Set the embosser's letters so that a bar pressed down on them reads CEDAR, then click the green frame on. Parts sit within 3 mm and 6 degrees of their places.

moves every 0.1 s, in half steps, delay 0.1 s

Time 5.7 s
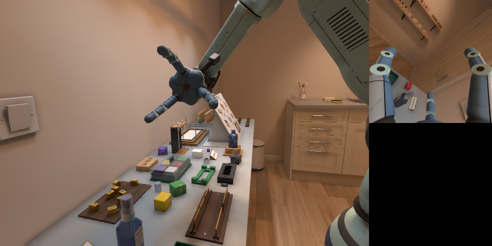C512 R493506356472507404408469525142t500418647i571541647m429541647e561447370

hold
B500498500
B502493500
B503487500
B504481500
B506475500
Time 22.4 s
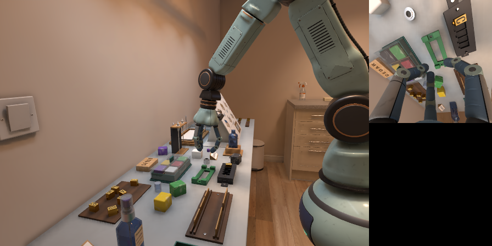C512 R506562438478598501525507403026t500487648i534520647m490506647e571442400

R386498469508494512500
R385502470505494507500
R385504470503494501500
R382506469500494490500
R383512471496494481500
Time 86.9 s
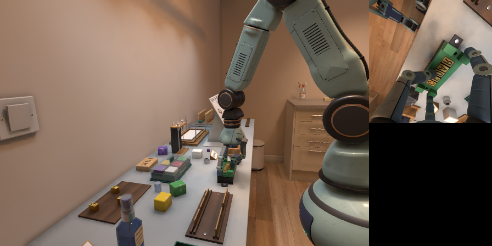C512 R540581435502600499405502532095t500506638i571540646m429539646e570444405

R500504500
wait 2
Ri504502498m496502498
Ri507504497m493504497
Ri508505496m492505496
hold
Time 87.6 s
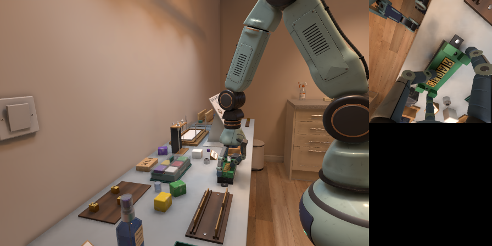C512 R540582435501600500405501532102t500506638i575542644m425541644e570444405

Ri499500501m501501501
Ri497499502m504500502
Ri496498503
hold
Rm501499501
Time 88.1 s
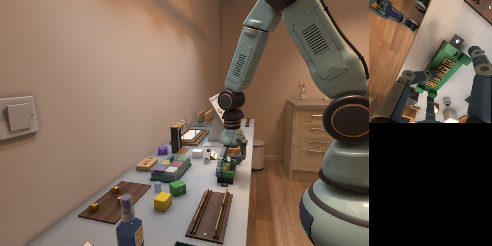C512 R540582435502600499405502532103t500506638i575543644m425543644e570444405

hold
hold
R498490501
R496480501
R489478502
R482482505
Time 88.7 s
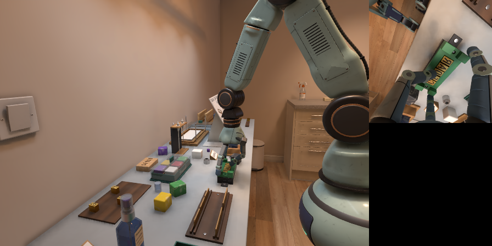C512 R540579435502600500405502532102t500506638i574542645m426542645e572443404

R472490509499500503500
R469498511
R480500506
hold
R500500500
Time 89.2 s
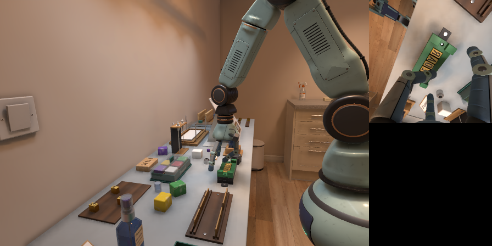C512 R534577437500600499405501532102t500506638i574542645m426542645e570443404

hold
Rt500490507i493497502m507497502
Rt500473508i489494503m513493504
Rt500474506i472484507m529484507
Rt500477503i471483505m529483505
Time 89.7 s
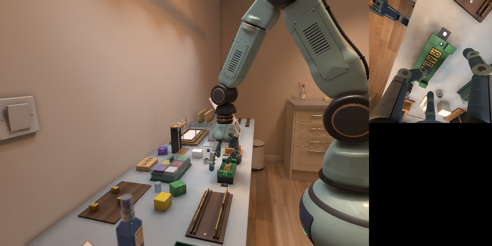C512 R534577437500600499405501532088t500484645i562536649m440535649e570443404

Ri471483502m529483501
Ri479488498m521488498
Ri483490496m515491496
Ri488493495m510494496
Ri494496497
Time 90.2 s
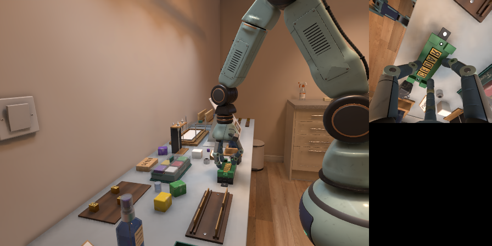C512 R534577437500600499405500532044t500472647i526515648m473515648e570443404

hold
hold
R500504500
R500508500
R500510500
R500510500
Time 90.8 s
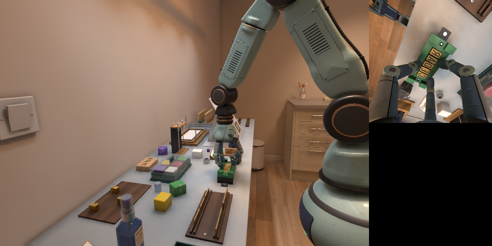C512 R534578437500600499405500532040t500472647i525514647m475514647e569444405

R500510500
R500508500
R500508500
R500510500i500501500
R500512500m500501500
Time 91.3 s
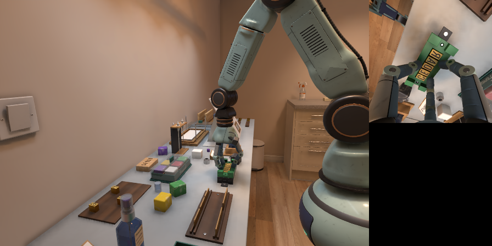C512 R534580437500600500405500532040t500472647i525513646m476513646e568445406

R500516500i500503500m499502501
R502520499i499504501m499503502
R500522500i499505501m499504502
R500522500t500499501i499505502m499505503
Ri498506503m498505504
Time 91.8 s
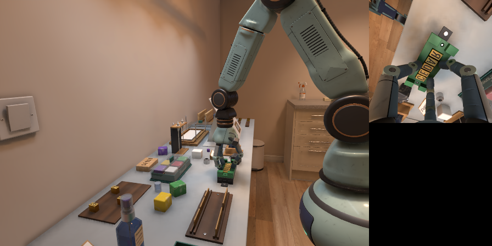C512 R534581437500600500405500532040t500472646i525514646m476514646e568445406

hold
R500522500499500498500
Rt500499500i500501500m499501500
R500518500
R500494500i500501500m500501500
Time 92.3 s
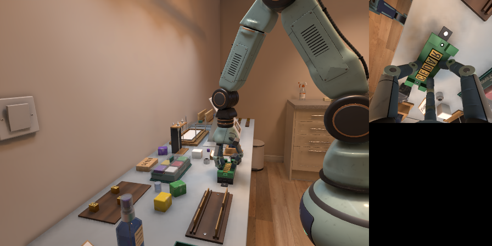C512 R534581437499600500405499532040t500472646i525514646m476514646e568445406

R500464500500500500500i501500501m499500501
R500434500508500509500t500492500i507503500m493504500
R500420500515500519500t500481500i517509500m483509500
R498428501520500525500t500478500i519511500m481511500
R498442504522500529500i514509500
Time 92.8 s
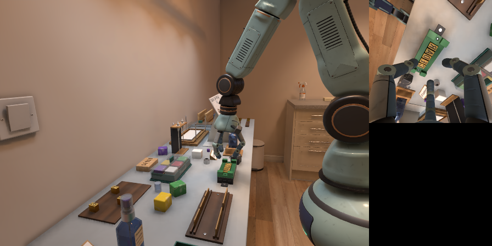C512 R533565437487599510406485531072t500455647i538521647m462522647e583437394

R496446505522500529500
R493446505521500527500m497502500
R492450506515500519500
R493458507510500510500
R495476506
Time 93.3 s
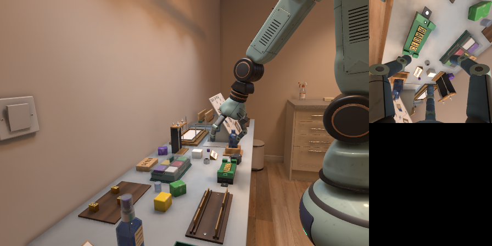C512 R531550439468591526412461527088t500448647i545526647m455526647e598434381

R497494502501500502500
hold
hold
hold
hold
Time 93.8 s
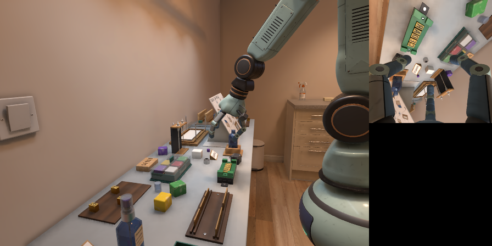C512 R531550440467591526412460527088t500448647i545526647m455526647e599434381

hold
hold
hold
hold
hold
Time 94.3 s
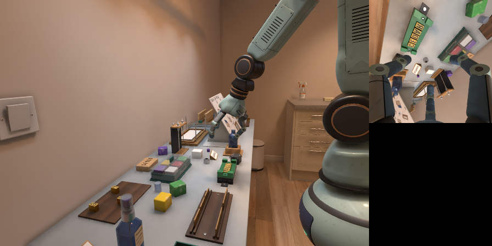C512 R531550440467591526412460527088t500448647i545526647m455526647e599434381

done
